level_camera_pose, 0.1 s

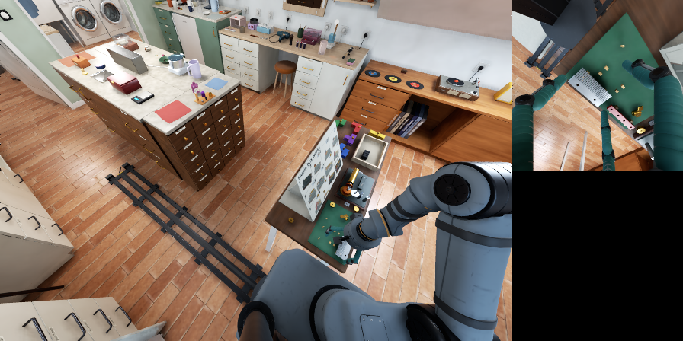R 366 781 155, 0 100 0, -82 0 57, 120. Base. Camera 822, 0 82 57, 100 0 0
R591695289500600500418500557120 B500500500

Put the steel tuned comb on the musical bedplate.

R591696289
